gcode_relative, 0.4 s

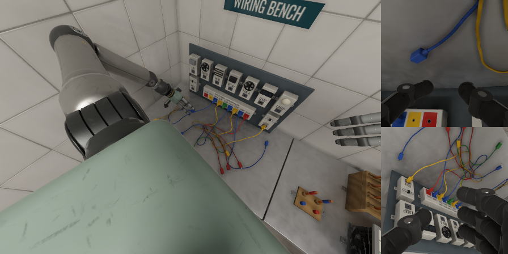R 503 -72 1298, 5 44 -89, -87 46 18, 27, tips 0 -23 145, 23 21 146, 0 21 146, -23 21 146. L 464 553 925, 57 -14 -81, 18 98 -4, 26, tips 0 24 144, 23 -102 130, 0 -19 145, -23 -102 130. Base. Camera 99 56 1571, 35 41 -84, 77 -64 0

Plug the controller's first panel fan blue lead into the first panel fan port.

T1 G91 G1 X0.0 Y0.0 Z0.0 A0.0 B0.0 C0.0 S26.7
T2 G91 G1 X13.6 Y15.5 Z-3.1 A8.3 B-0.4 C-3.2 S21.7
T2 M100 (thumb) 0.0 0.8 1.9
T2 M100 (index) 0.0 -2.0 -2.0
T2 M100 (middle) 0.0 -2.8 2.3
T2 M100 (ring) 0.0 -0.5 -0.9
